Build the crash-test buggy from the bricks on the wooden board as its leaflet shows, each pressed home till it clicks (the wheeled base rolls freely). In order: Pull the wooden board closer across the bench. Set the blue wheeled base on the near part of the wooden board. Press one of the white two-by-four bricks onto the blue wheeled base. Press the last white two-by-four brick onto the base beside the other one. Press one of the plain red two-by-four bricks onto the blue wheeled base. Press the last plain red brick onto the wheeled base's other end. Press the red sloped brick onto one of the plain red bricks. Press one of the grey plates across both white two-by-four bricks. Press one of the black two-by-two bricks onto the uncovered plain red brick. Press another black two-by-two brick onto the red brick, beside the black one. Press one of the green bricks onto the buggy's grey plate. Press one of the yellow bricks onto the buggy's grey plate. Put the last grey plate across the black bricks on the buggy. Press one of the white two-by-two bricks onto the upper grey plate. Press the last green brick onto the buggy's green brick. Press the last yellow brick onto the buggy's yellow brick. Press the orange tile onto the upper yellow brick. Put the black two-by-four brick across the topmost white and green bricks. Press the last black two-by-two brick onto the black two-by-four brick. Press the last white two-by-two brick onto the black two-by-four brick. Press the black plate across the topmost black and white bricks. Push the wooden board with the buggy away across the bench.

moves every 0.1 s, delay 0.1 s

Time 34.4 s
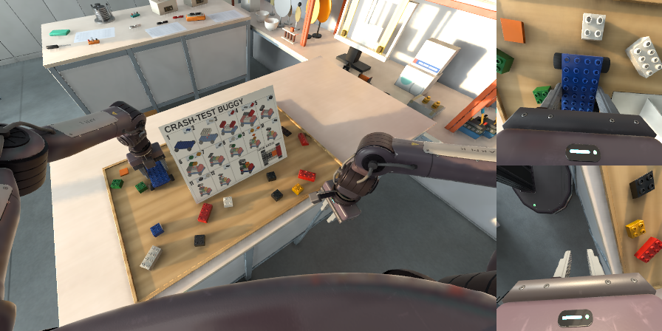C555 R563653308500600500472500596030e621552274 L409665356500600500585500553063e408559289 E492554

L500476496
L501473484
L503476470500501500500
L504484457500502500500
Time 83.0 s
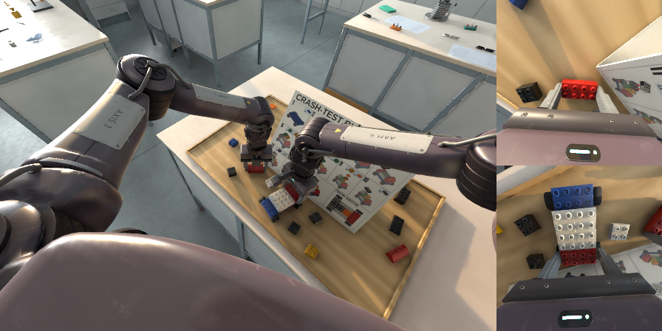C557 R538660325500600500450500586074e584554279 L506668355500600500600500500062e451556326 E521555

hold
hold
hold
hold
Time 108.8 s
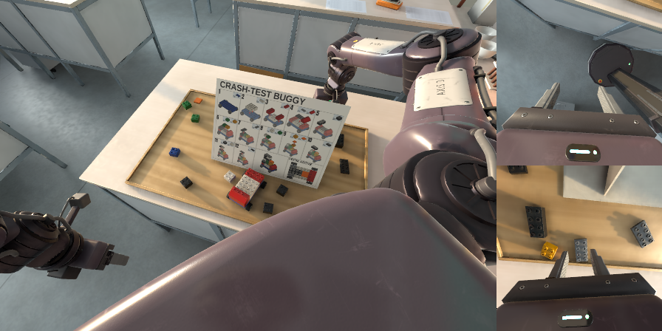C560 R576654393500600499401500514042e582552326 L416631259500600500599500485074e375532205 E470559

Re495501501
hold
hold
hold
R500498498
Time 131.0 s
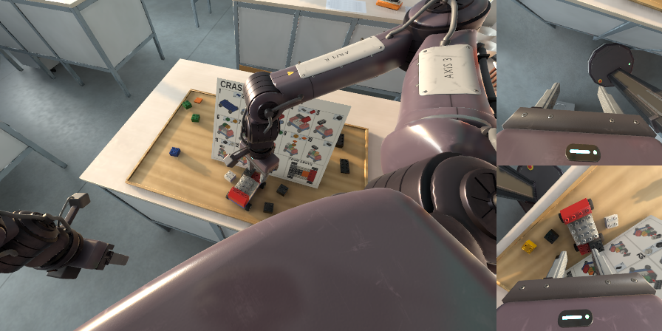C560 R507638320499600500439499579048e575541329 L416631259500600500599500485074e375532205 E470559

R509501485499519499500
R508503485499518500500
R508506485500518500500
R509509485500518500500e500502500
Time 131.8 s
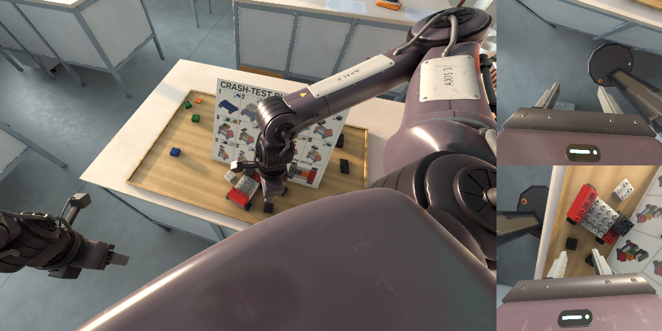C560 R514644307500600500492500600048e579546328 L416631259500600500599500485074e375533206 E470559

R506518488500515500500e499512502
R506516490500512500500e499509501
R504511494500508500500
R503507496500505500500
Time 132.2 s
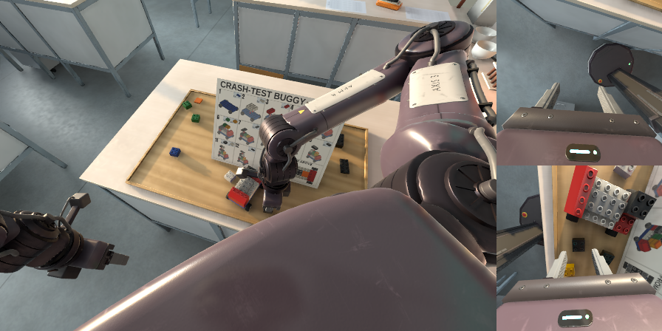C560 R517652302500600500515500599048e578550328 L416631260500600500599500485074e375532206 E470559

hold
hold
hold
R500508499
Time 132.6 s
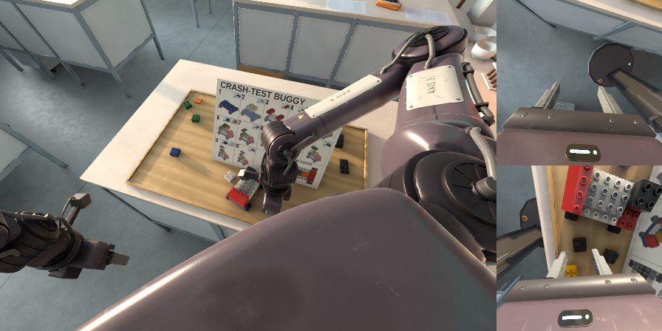C560 R517654302500600500520500598048e578552328 L416631259500600500599500485074e375533206 E470559

R500516498500501500500
R501518499
R501517499
R500515499e500512500
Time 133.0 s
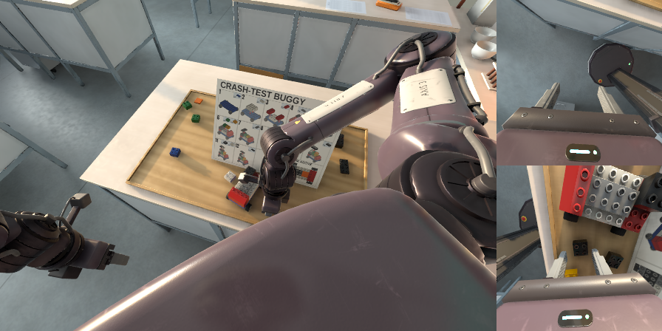C560 R517660302500600500520500598048e577555329 L416631260500600500599500485074e375533206 E470559

R500511499500500500471e502512499
R501506499
hold
R500501499
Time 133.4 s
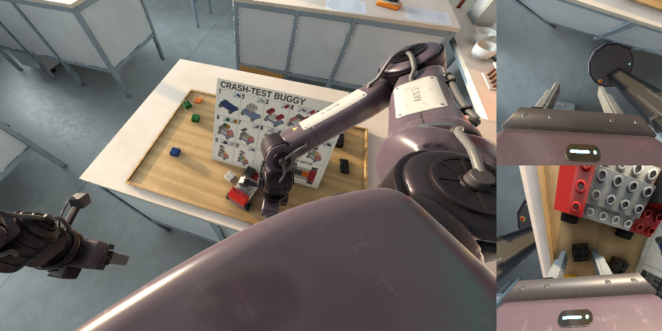C560 R517665301500600500521500598042e576558328 L416631259500600500599500485074e375532206 E470559

hold
hold
hold
hold
R501490499
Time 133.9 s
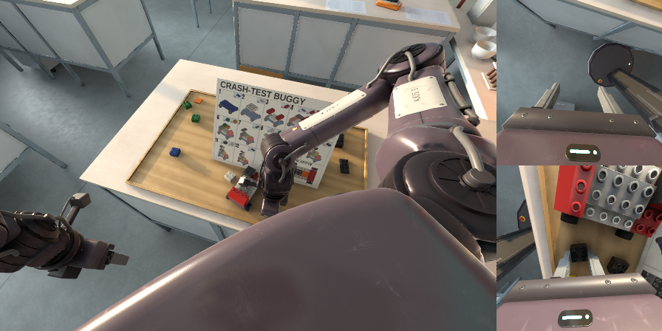C560 R517665302500600500520500598031e576559329 L416631260500600500599500485074e375533206 E470559

R501478501
R498469506500503500500
R495464514500506500500
R491465525500510500500
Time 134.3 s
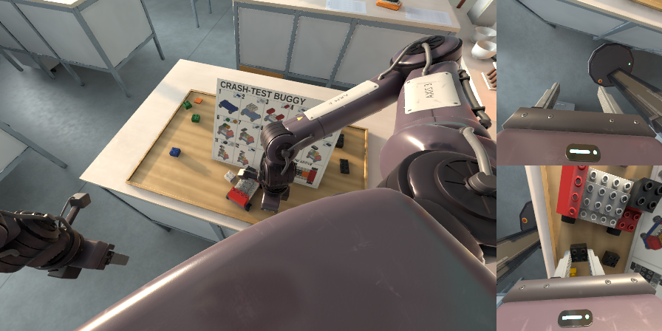C560 R516655304500600500524500597031e579555328 L416631260500600500599500485074e375532206 E470559

R488468534500513500500e500483501
R487474537500514500500e494485503
R488482534500514500500
R491495526500512500500
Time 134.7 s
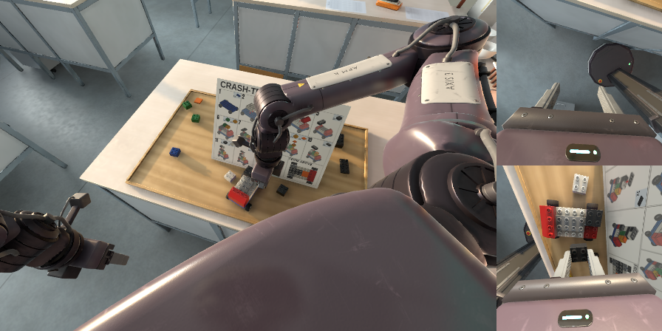C560 R511642318499600500542501591031e580548327 L416631260500600500599500485074e375533206 E470559

R494505518500510500500
R497509509501507500500
R499509502501504500500
R501505499500502500500
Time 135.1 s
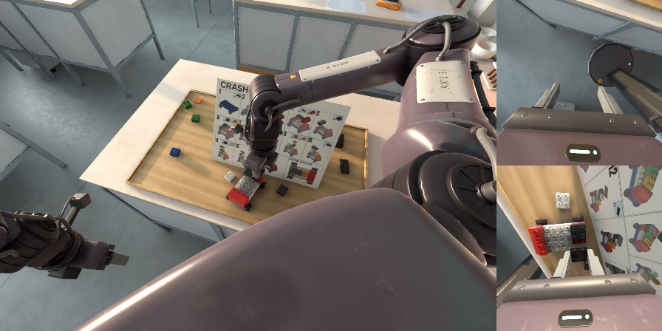C560 R509644325500600500554500584031e578548328 L416631259500600500599500485074e376532205 E470559

R501501499
hold
hold
R500506500
R500512500
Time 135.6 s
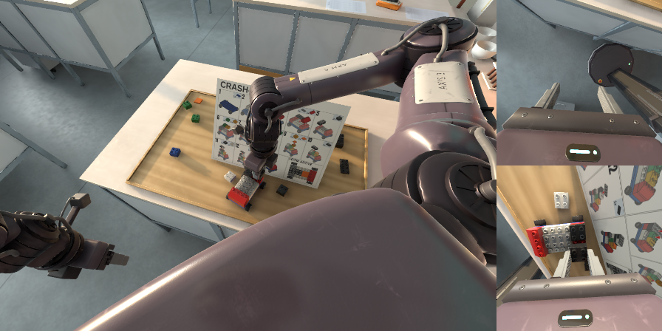C560 R509645325500600500555501584031e577549329 L416631259500600500599500485074e375533206 E470559

R501512500
R501509500
R501505499
hold
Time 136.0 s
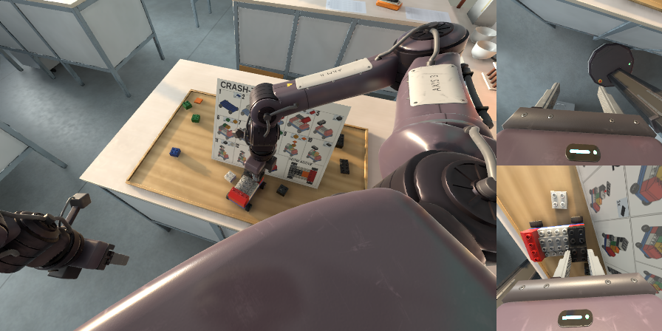C560 R509650326500600499555501584031e576551329 L416631259500600500599500485074e376532206 E470559

hold
hold
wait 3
R499500500500499500500
R498500501500498500500
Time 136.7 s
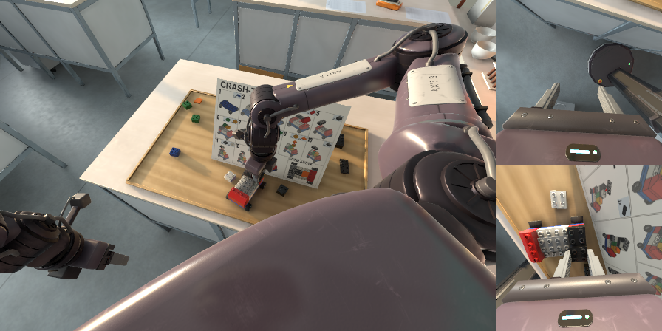C560 R509650326500600500555501584031e576551329 L416631259500600500599500485074e375533206 E470559

hold
R499500499
R500501499
R500501499
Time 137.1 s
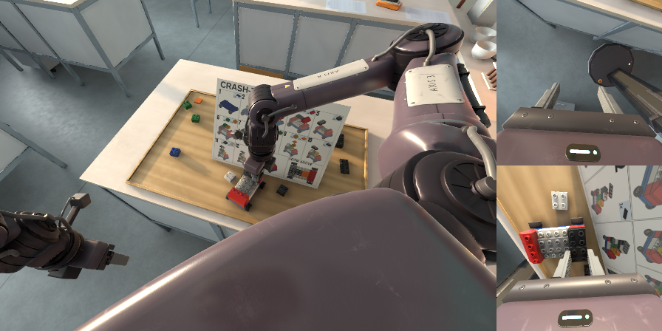C560 R508651326500600499553501585031e575551329 L416631259500600500599500485074e375533206 E470559

hold
R500501499
R500504499
R501508499
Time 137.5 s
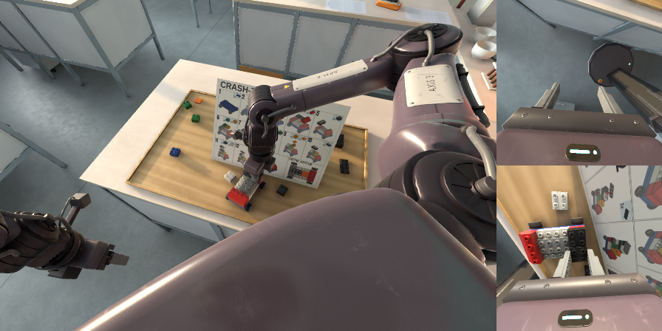C560 R508651326500600499553501585031e575551330 L416631259500600500599500485074e375533206 E470559

R501511500501500500500
R501513501
hold
hold
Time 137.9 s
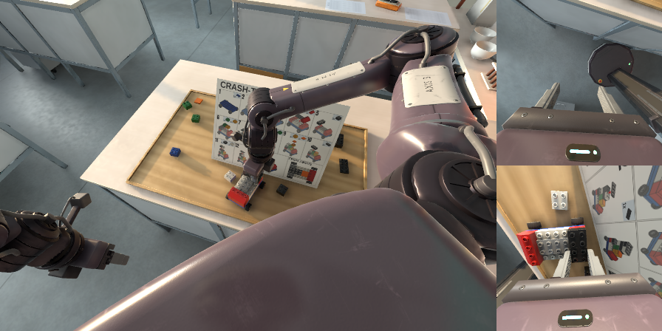C560 R508653327500600500553500585031e574552331 L416631260500600500599500485074e375533207 E470559

hold
R500505500
R500502500500500500511e497496502
R500500500e499498501
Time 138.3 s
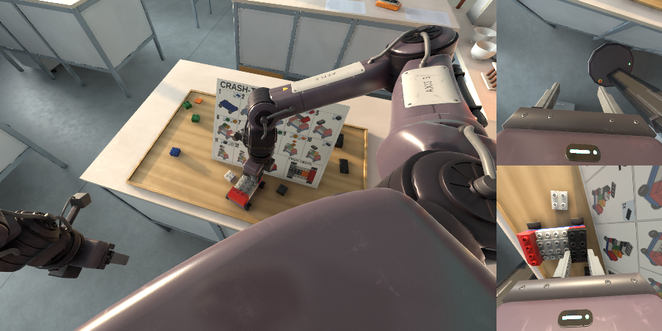C560 R508652327500600500553500585031e574552331 L416631260500600500599500485074e375533207 E470559

Re499499501
hold
hold
R501499498
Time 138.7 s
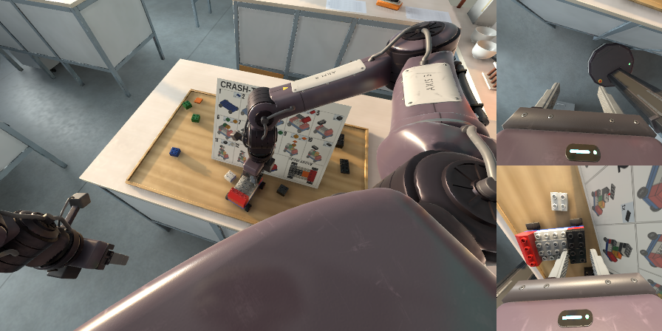C560 R508652326500600500553500585042e574551330 L416631259500600500599500485074e376532205 E470559

hold
hold
hold
R502489500
R504479501500499500500
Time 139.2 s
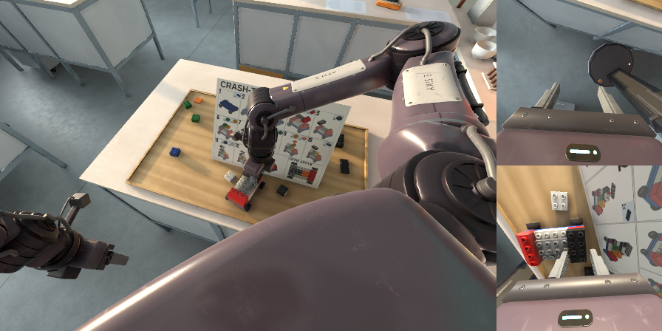C560 R508652326500600500553500585042e574551330 L416631259500600500599500485074e375532205 E470559

R508479502500493500500
R512484502500487500500
R513488503500486500500
R511491503500488500500
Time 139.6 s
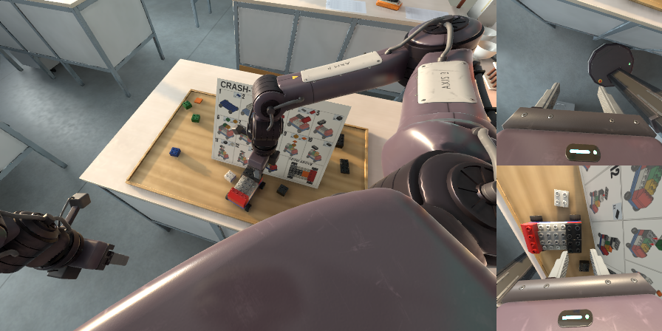C560 R511644327500600500544500590042e579548328 L416631259500600500599500485074e376532206 E470559

R508494502500492500500
R505497501500496500500
R502498500500498500500
hold
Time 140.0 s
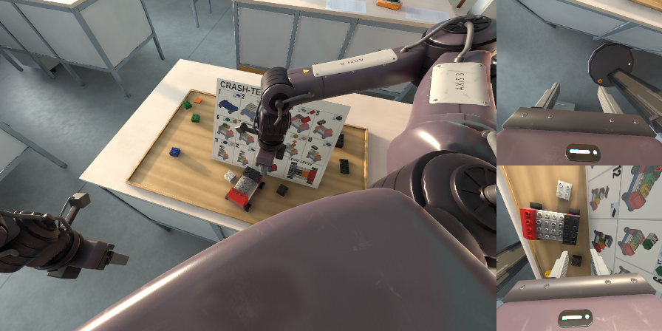C560 R514642329500600500532500595042e583547325 L416631259500600500599500485074e375532206 E470559

hold
hold
B502503500
B507513500
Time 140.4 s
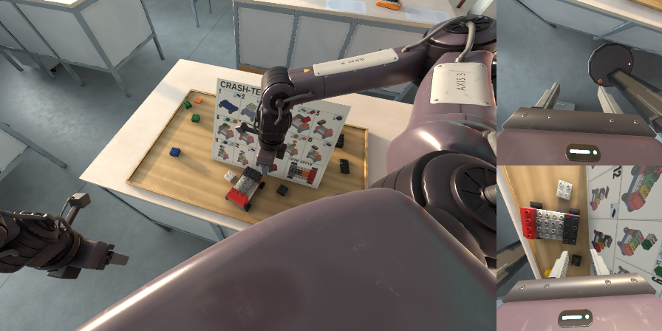C560 R514641329500600500531500595042e584547325 L416631259500600500599500485074e375532206 E470559

B514526500
B521538500
B526546500
R495499498 B527550501
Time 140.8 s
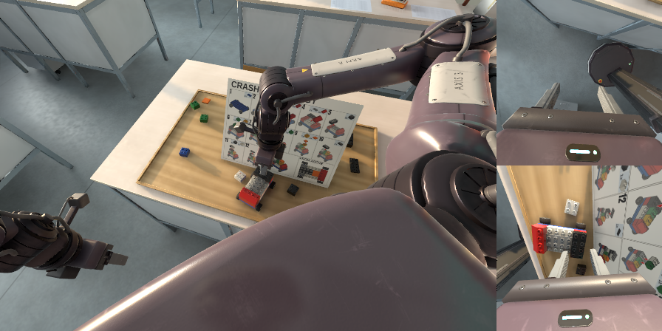C560 R513641329499600500531501595042e583547326 L414631259500600500599500485074e376533205 E470559

B526548501
B522541500
B517531499
B510518500
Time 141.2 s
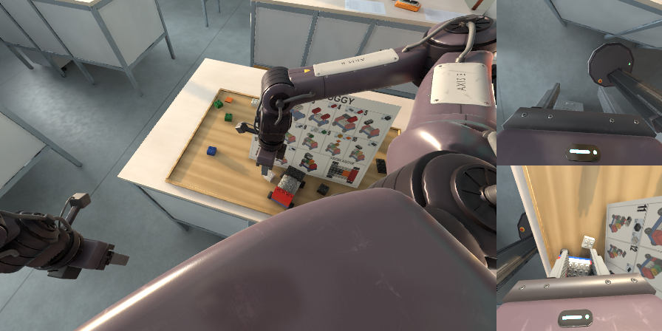C560 R516641328500600500531500595042e588547325 L417631259501600500599499485074e380532206 E470559

B505507500
B509507500
B519515500
B530524500
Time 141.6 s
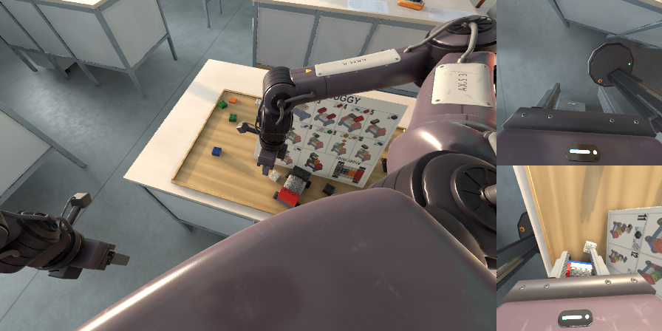C560 R514641329499600500531500595042e583547325 L415630260499600500599501484074e374532206 E470559

B538531500
B542534500
B540533500
B535529500
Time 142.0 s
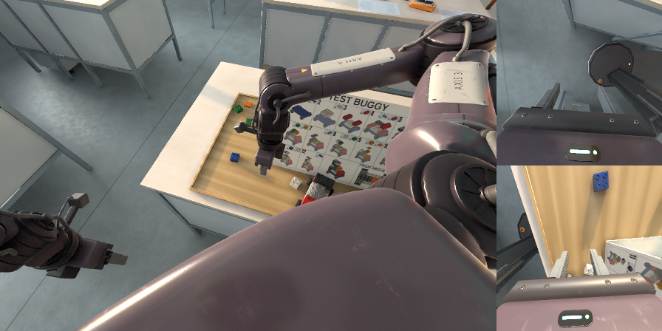C560 R514641329500600500531500595042e587547325 L416632260501600500599499485074e379533204 E470559

B527522500
B516513500
hold
hold
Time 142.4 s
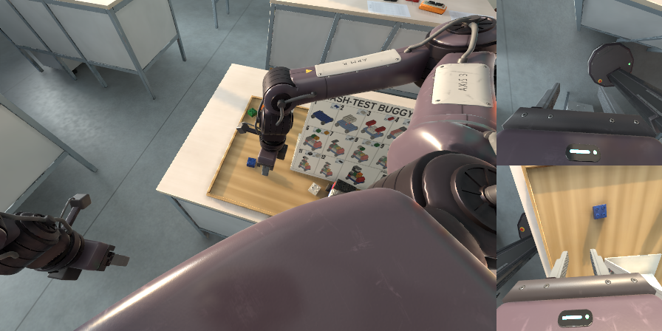C560 R516641328500600500531500595042e587547324 L417631259500600500599500485074e378532204 E470559

hold
hold
hold
hold
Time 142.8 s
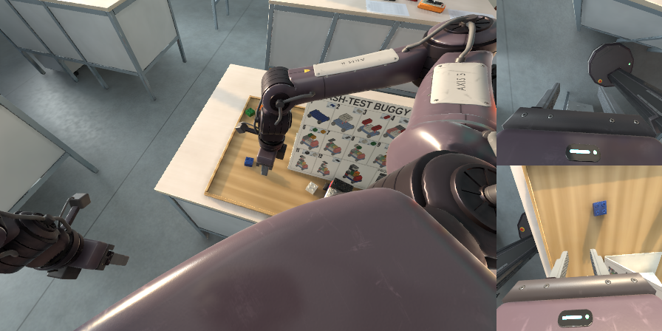C560 R514641329499600500531500595042e583547326 L416631260500600500599500485074e374533206 E470559

hold
hold
hold
hold
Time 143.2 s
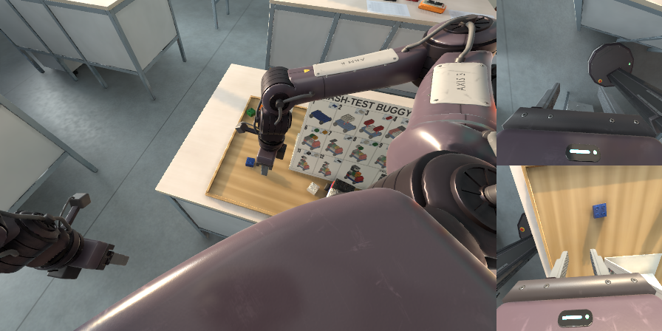C560 R515641328500600500531500595042e584547325 L416631259500600500599500485074e376532205 E470559

R497502509500499500506
R493504521500498500500
R490506533500497500500
R489508541500496500500
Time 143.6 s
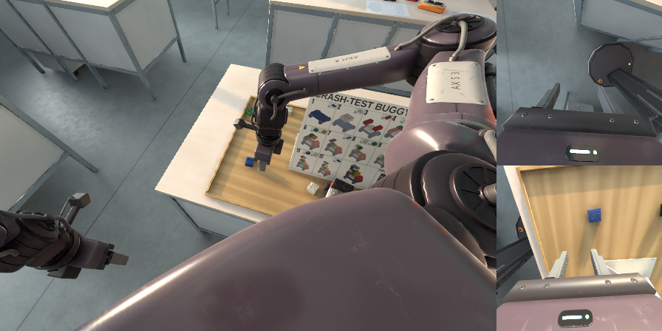C560 R512643335500600500529500596048e581547327 L416631260500600500599500485074e375532206 E470559

R491509545500496500500
R494509546501496500500e479500510
R498509547501496500500e477498509
R500509547501496500500
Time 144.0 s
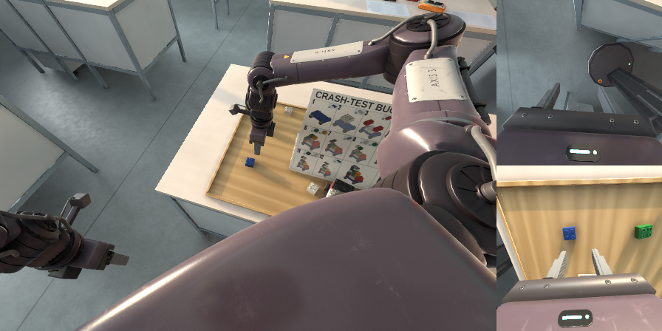C560 R509648355500600499523501597048e573548330 L416631259500600500599500485074e376533205 E470559

R502508547501496500500
R505508547500496500500
R509509546500496501500
R510508543501496501500
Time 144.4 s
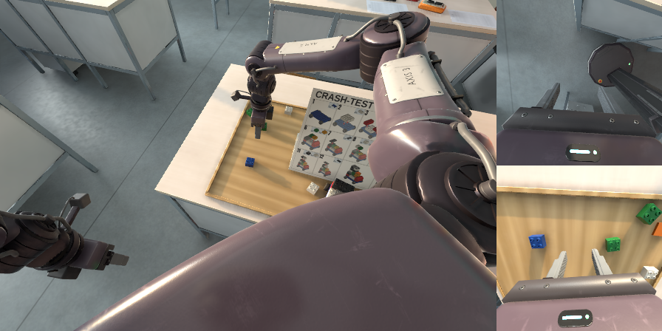C560 R510651377500600499517501599048e563549333 L416631259500600500599500485074e376532205 E470559

R511507537501497500500
R510505530501497500500
R508503520
R505501512501499500500
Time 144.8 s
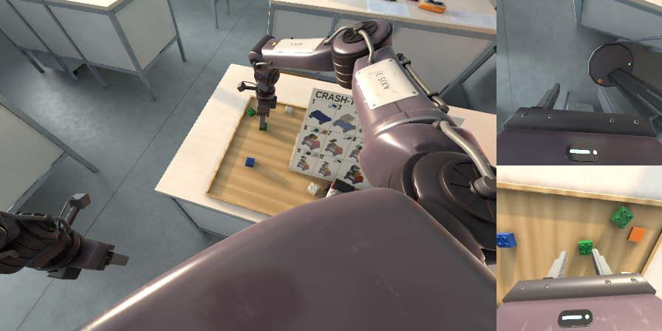C560 R515655392499600499512501599048e552553335 L416631259500600500599500485074e376532205 E470559

R503501505
hold
hold
hold
hold
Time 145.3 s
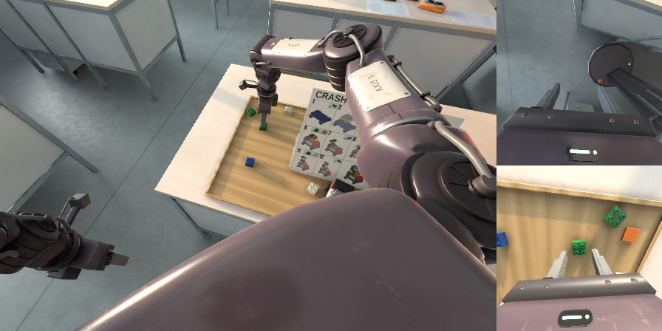C560 R516655395499600499511501599048e549554335 L416631259500600500599500485074e376532205 E470559

hold
R500498497
hold
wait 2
R502507497
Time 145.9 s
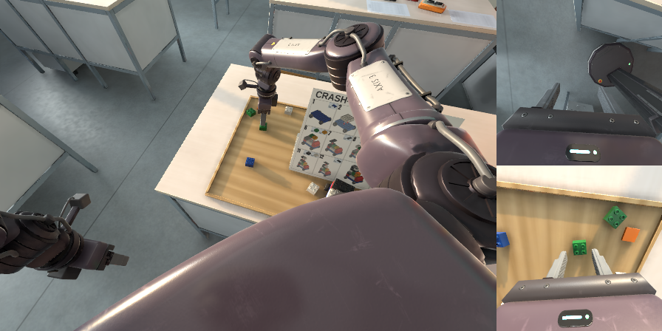C560 R515655394499600500512501599048e550554335 L416631259500600500599500485074e376532205 E470559

R503516497
R502519497
R501517497
R501514498
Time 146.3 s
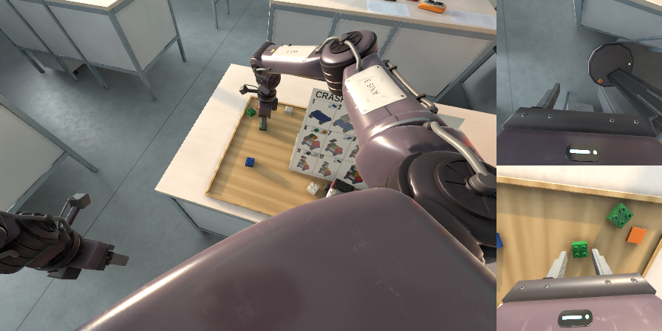C560 R516661394499600499511501599048e548557335 L416631259500600500599500485074e376532205 E470559

R501510498501499500471
R501506498
R500502498500500500500
hold
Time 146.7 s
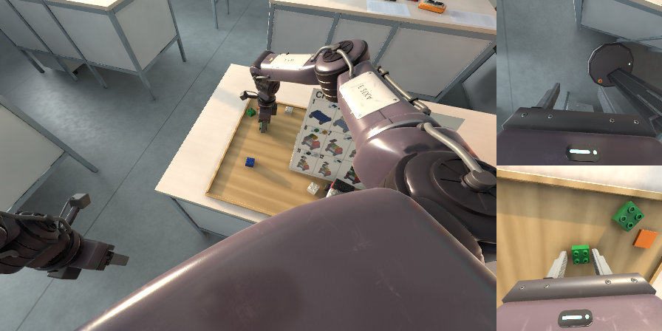C560 R516666394500600500511500599048e547560334 L416631259500600500599500485074e376532205 E470559

hold
hold
hold
hold
R501488498
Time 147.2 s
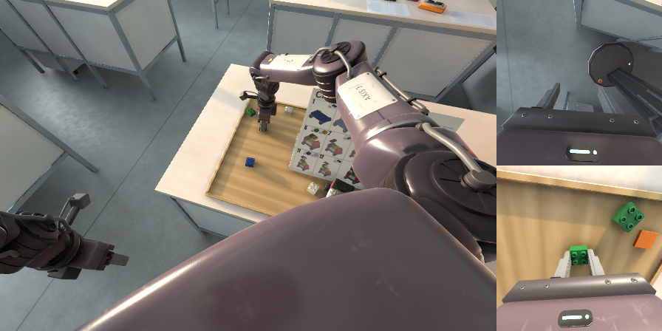C560 R516666394500600500511500599031e546561334 L416631259500600500599500485074e376532205 E470559

R501476497
R499470491500497500500e512478501
R496470482500493500500
R493474472500488500500
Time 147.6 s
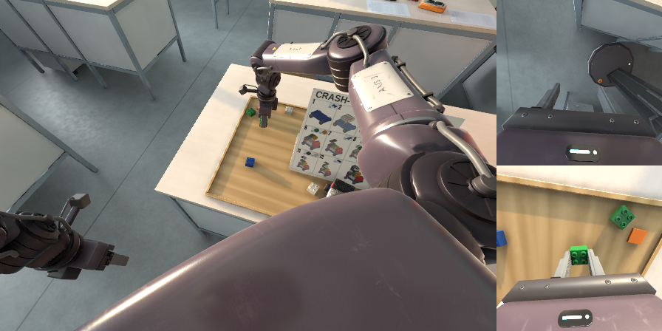C560 R515656391499600500507500600031e551554335 L416631259500600500599500485074e376532205 E470559

R491479465500484500500
R489482462500482500500
R488482461499482500500
R487482461499482500500
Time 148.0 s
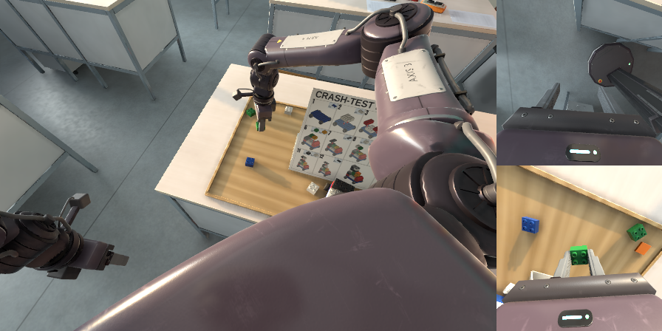C560 R511647377499600500483499599031e562546333 L416631259500600500599500485074e375532205 E470559

R488482461500483500500
R489482461500483500500e506488497
R489482461499482500500
R489483462499482500500
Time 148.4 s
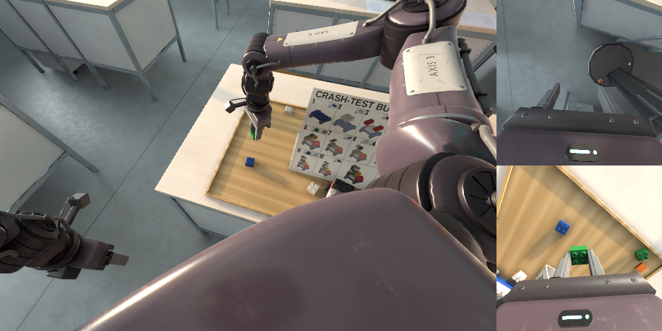C560 R506639360499600500457499591031e568541332 L416631259500600500599500485074e376532205 E470559

R489483463500483500500
R491485468500486500500
R493488474500489500500
R495492482499492500500
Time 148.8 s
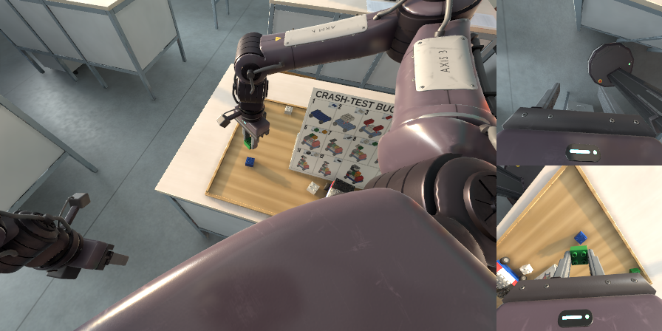C560 R501633346499600500437499578031e569537331 L416631259500600500599500485074e376532205 E470559

R496495488499494500500
R499497493
hold
hold
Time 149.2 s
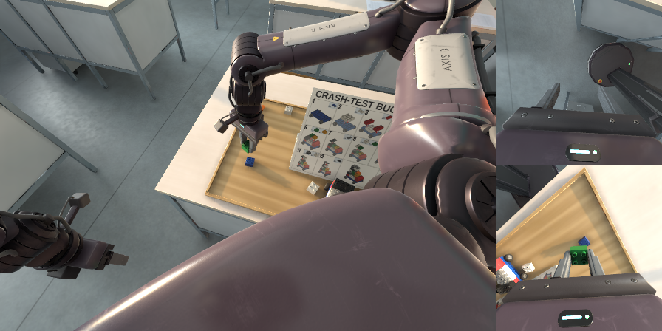C560 R500631341499600500432500573031e569536331 L416631259500600500599500485074e376532205 E470559

hold
hold
hold
R500500500
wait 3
B497498500
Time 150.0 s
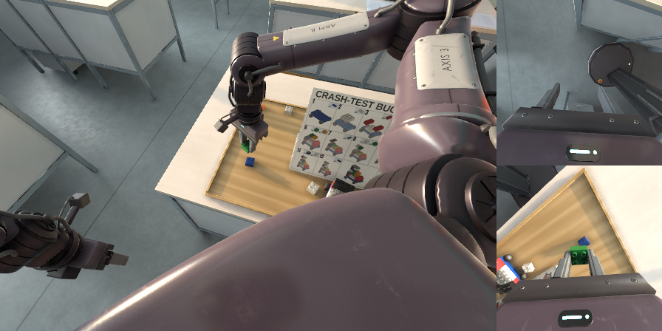C560 R499631342499600499432500573031e568536331 L416631259500600500599500485074e376532205 E470559

B489491500
B477481500
B466472500
B460466500
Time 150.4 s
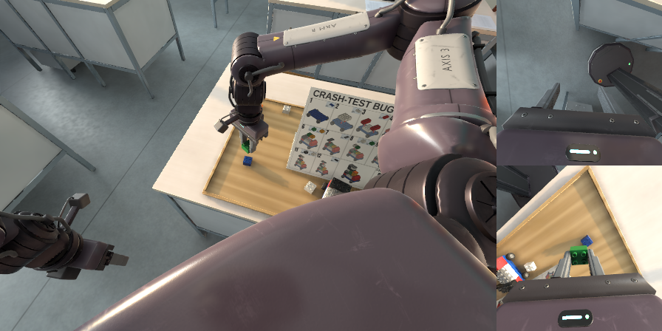C560 R501631341500600499432501573031e572536330 L417631259501600500599499485074e379532204 E470559

B458464500
B460466500
B466472500
R494501502500500499500 B476480500
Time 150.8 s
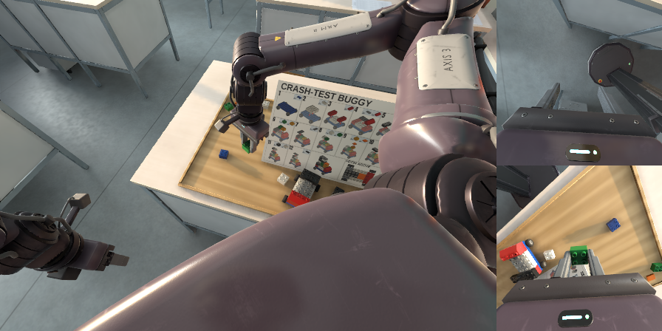C560 R499631342499600500432499573031e567537331 L416630259499600500599501485074e373532206 E470559

B488490500
B495494500
B493487500
B486473500
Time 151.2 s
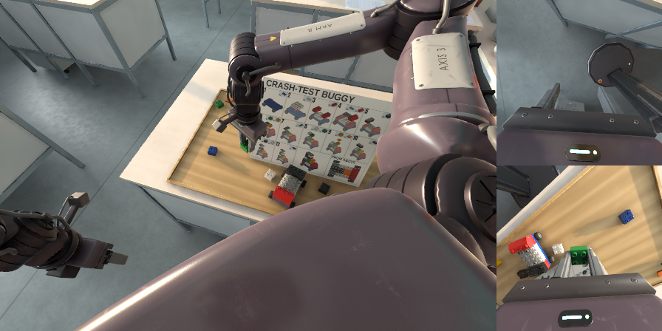C560 R498631342500600500432500573031e566537332 L415631260500600500599500485074e375533206 E470559

B479461500
B475453500
B473451500
B474453500
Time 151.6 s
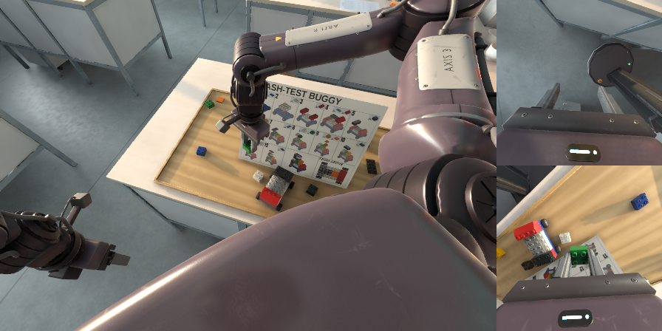C560 R501631341500600500432500573031e572537330 L418631259500600500599500485074e378532206 E470559

B478460500
B485470501
B492484501
hold
